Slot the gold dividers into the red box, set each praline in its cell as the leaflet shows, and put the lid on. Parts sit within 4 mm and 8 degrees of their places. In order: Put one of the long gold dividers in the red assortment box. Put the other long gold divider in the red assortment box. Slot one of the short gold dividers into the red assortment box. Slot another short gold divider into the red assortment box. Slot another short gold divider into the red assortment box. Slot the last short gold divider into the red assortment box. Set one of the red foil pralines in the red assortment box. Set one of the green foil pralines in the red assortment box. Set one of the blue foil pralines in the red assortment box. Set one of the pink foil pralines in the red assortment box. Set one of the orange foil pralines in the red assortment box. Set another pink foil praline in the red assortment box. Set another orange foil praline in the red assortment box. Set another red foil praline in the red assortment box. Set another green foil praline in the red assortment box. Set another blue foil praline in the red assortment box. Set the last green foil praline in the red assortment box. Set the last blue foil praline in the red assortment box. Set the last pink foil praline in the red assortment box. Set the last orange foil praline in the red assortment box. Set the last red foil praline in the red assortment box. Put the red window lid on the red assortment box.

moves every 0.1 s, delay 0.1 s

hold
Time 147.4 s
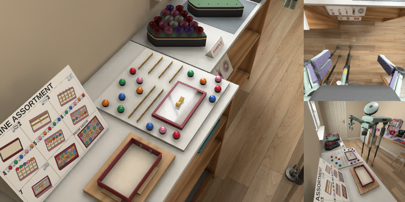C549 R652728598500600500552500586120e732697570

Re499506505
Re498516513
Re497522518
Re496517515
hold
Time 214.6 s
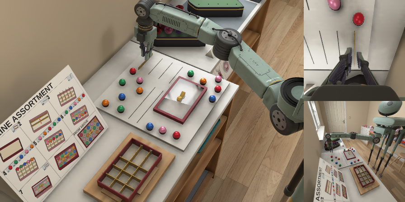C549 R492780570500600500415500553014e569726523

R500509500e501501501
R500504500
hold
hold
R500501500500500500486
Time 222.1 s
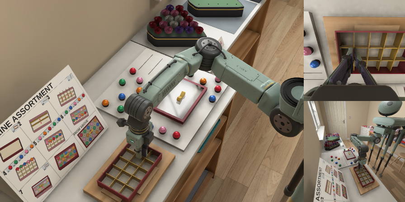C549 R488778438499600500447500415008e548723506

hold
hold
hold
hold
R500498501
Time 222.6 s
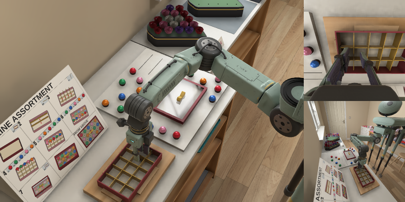C549 R488778437499600500447500415031e548723506

R501494501
R503488502
R506484504500501500500
R510486507500507500500e509490507
R514491509500513499500e512491510
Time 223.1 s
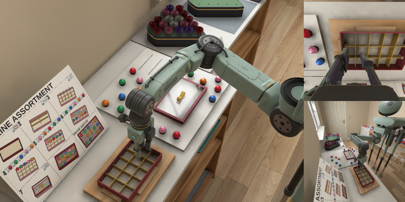C549 R490773439499600500445500416032e549721507

R515495509500516499500e512494510
R514497509500518500500e512496510
R513499509500518500500e512497510
R513499509500519500500e512496509
R514500509500520499500e513495509
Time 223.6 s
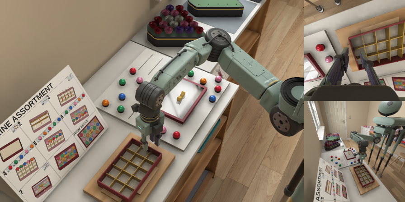C549 R498771444500600500422500437032e555718512

R513500508500519499500
R513500508500518500500
R513499509500518500500
R514500509500519499500
R514500509500519499500e514494508
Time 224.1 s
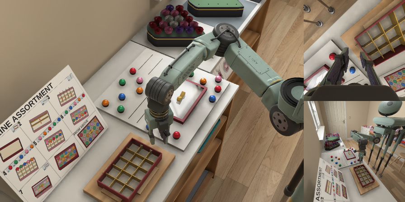C549 R505770448500600500405500469032e563716517

R513500508500519500500e514493507
R513501508500519500500e515493507
R514501509500519500500
R514501509500518499500
R514502509500518499500
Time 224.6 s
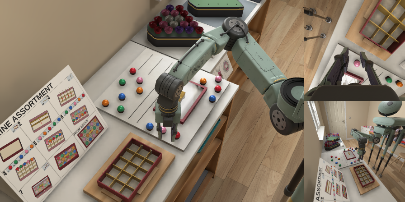C549 R513771453499600500400499505032e571713521

R514504510500518500500
R515507509500513500500
R514510509500508500500
R509513506
R504513502e503503502
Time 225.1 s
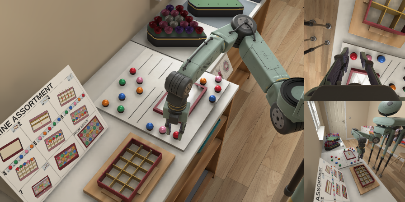C549 R520774458499600500404499529032e580713525

R501509500
R500505501
R500502500
R500501500
hold
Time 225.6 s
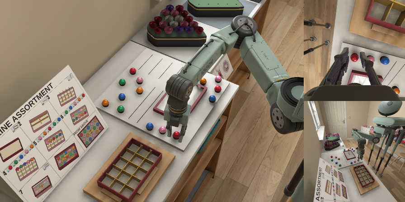C549 R520778458500600500404500528032e581715526

hold
R501501506500499500506
R503503512500497500500
R504507514500496500500
R503511512500496500500
R502512507
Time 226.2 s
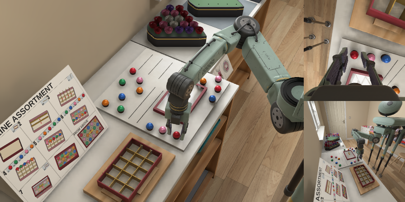C549 R522780462500600500403500525038e584717528

R501509503
R500504501
hold
hold
R500500499500500500486
hold
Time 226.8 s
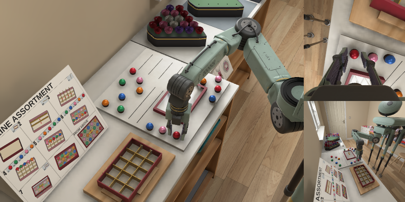C549 R522783464500600500403500523038e586719529

hold
hold
hold
R500500500500500500495
R500497500
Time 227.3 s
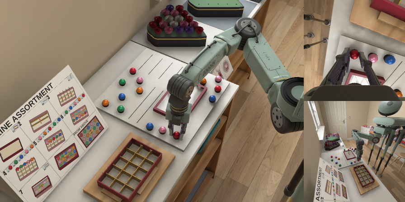C549 R522783464500600500403500523026e586719529

R500490500
R498483499e500489498
R496478498e497486496
R493477494e492486494
R488480489500501499500
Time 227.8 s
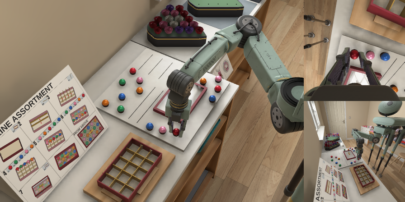C549 R521777464499600500403499523026e585715528

R482484485500503499500
R477488481500504500500
R472492477500505501500
R467495472500506501500e462493477
R463498469500506500500e460493473
